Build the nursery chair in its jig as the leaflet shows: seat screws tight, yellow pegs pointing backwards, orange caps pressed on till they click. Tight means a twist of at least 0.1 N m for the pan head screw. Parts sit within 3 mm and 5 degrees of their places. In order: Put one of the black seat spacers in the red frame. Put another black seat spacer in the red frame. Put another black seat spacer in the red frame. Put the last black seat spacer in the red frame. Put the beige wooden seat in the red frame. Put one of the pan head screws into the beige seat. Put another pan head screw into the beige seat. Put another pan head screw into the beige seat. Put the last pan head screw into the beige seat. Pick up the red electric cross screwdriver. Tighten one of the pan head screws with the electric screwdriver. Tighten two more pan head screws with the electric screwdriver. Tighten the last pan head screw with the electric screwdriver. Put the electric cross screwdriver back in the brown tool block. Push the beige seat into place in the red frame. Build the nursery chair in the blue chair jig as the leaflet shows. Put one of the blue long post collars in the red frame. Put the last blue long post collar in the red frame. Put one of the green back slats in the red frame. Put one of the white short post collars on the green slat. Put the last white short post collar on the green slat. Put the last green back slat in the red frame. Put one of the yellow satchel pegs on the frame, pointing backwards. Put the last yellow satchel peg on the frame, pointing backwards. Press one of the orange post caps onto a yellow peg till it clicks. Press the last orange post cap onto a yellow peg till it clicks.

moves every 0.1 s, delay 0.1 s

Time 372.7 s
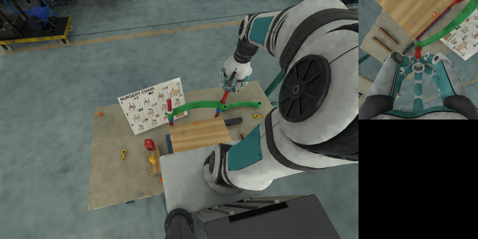C562 R555631364500600500490500599023t500480646i519494646m512516646r489516646l482494646e539526272 E488562

R501507500
R501508500
R501511500
R500515500
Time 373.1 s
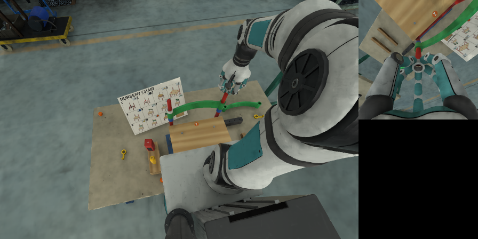C562 R556635364500600500490500599023t500480646i519494646m512516646r489516646l482494646e539526274 E488562

R500521499
R501527499t500510495i487506493r508488493l513505493
R501529500
R501528500
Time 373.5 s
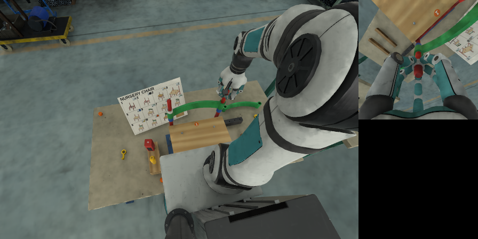C562 R555645364500600500490500599023t500481646i519494646m512516646r489516646l482494646e540526279 E488562

R501524499
R501519499
R500514499
R500510499
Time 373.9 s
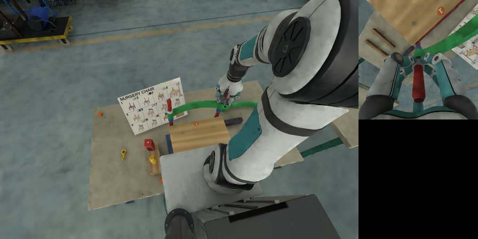C562 R556655364500600500490500599023t500481646i519494646m511516646r489516646l482494646e542527286 E488562

R501505499
R501501500
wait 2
Rt500505498i493503497m496494497r504494497l507502497
Rt500499500i499500500m500499500r500499500l501500500
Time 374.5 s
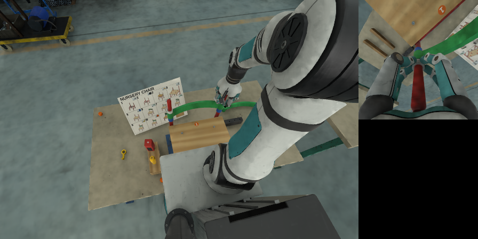C562 R555657364500600500490500599024t500480646i519494646m512516646r488516646l481494646e542527288 E488562

Ri501500500m500501500r500501500l499500500
Rm500501500r500501500
Rt500500499i501500499m500501499r500501499l499500499
Rt500499499r499501499
Rt500495500i505498500m503504500r497504500l495498500
